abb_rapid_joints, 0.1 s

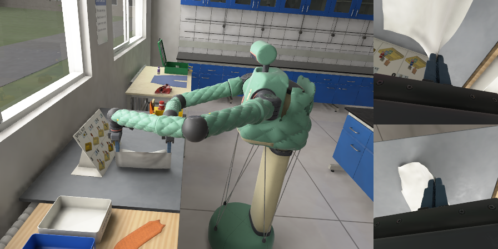R joints 71 -1 -79 94 72 -100 84, 619 306 195, -1 2 -100, -12 99 2, 2. L joints 92 45 -101 81 93 -80 -137, 911 341 195, -1 -2 -100, -12 99 -2, 3. Torso joints 760. Base. Camera 544 1641 978, -1 -91 -42, -100 -2 8
T_ROB_R: MoveAbsJ [71.3,-1.2,-79.5,93.5,71.9,-100.3,84.5], vmax, fine, tool0;
T_ROB_R: g_MoveTo 2.5;
T_ROB_L: MoveAbsJ [91.6,44.8,-100.8,81.0,93.5,-80.3,-137.3], vmax, fine, tool0;
T_ROB_L: g_MoveTo 2.8;
Set_torso [759.8];
Set_base [0.0,0.0,0.0];

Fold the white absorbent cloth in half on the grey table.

T_ROB_R: MoveAbsJ [75.9,2.0,-79.1,98.5,78.3,-99.6,79.7], vmax, fine, tool0;
T_ROB_R: g_MoveTo 0.0;
T_ROB_L: MoveAbsJ [94.7,47.7,-100.0,84.4,96.6,-84.0,-129.6], vmax, fine, tool0;
T_ROB_L: g_MoveTo 4.9;
Set_base [0.1,0.0,0.0];
